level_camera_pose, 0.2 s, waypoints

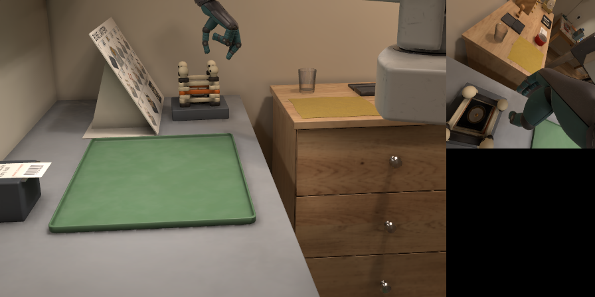R -17 243 1584, -24 97 2, 97 24 -10, 47, tips 15 17 122, 24 79 123, 6 79 123, -8 31 78, -18 32 70. Base. Camera 431, -1 31 95, 100 2 0
R496561646476597502597524490047t500500500i500500500m500500500r500500500l500500500 B500500500

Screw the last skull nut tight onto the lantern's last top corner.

R505555636476597498597524508060t500493500i500506500m500506500r500499499l500500501
